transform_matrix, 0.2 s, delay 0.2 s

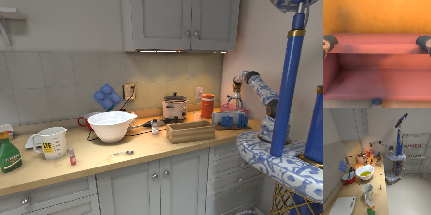R 621 -277 77, 0 0 -100, 84 -54 0, 123, tips 0 -68 147, 58 33 147, -64 37 147. Base. Camera -538 938 497, 89 -38 -25, -39 -92 -1
matrix: 0.543 0.840 -0.004 0.621 0.840 -0.543 -0.004 -0.277 -0.006 -0.002 -1.000 0.077; gripper: 0.123; thumb: 0.000 -0.068 0.147; index: 0.058 0.033 0.147; middle: -0.064 0.037 0.147
base: 0.000 0.000 0.000

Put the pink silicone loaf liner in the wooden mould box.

matrix: 0.543 0.840 -0.005 0.621 0.840 -0.543 -0.004 -0.277 -0.006 -0.002 -1.000 0.077; gripper: 0.117; thumb: 0.000 -0.065 0.147; index: 0.053 0.031 0.147; middle: -0.062 0.036 0.147
